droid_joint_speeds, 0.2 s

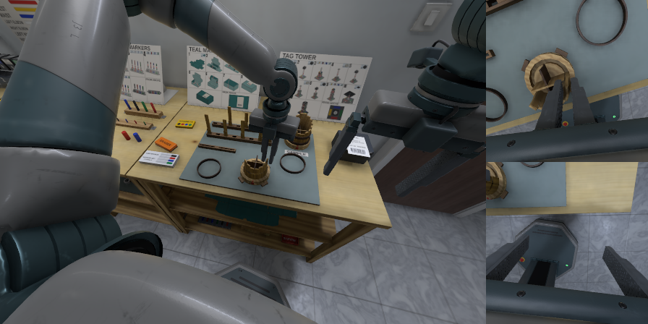R joints 108 35 -75 130 -62 99 -81, 399 -130 244, 0 0 -100, 0 -100 0, 128. L joints 125 22 -125 118 112 -59 79, 501 89 108, 0 0 -100, -2 -100 0, 14. Torso joints 600. Base. Camera 127 29 521, 60 24 -76, 37 -93 0

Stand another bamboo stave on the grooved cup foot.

[0.00, 0.00, 0.00, 0.00, 0.00, 0.00, 0.00, 0.00, 0.02, 0.01, 0.02, 0.00, 0.03, -0.02, -0.02, 0.89, 0.000, 0.000, 0.000, 0.00]
